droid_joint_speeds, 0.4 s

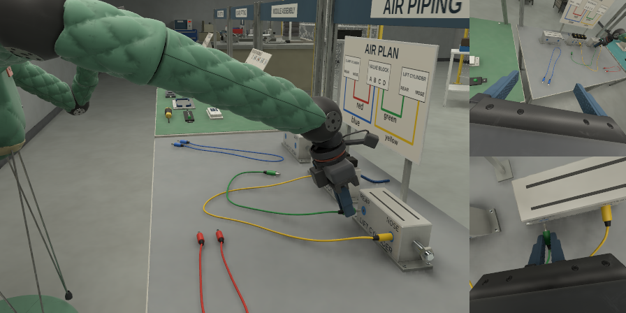R joints -30 102 7 84 -84 47 21, 701 -875 54, 34 -12 -93, -36 -93 -1, 12. L joints 46 35 -27 144 -119 86 34, 577 60 319, 53 -66 -53, -72 -69 13, 110. Torso joints 655. Camera 102 -1423 434, 48 81 -32, 86 -51 0

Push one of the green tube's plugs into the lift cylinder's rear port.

[-0.14, 0.07, 0.07, -0.06, 0.08, -0.04, -0.03, 1.00, 0.00, 0.00, 0.00, 0.00, 0.00, 0.00, 0.00, 0.00, 0.000]
